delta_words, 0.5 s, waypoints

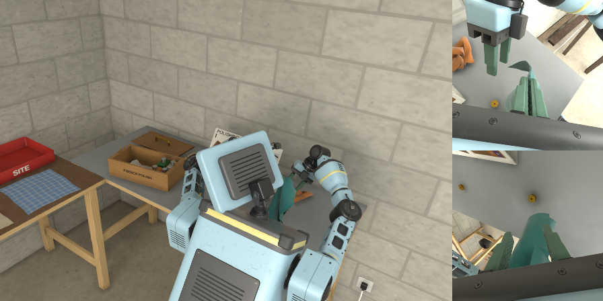R 355 929 1392, -49 87 1, 85 49 -21, 47. L 291 845 1323, 71 71 0, 1 0 -100, 2. Base. Camera 1137, 3 48 88, 100 -6 0

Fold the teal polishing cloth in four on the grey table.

R tipaway 0 L right 0 tipaway 0 open 1 B500500500
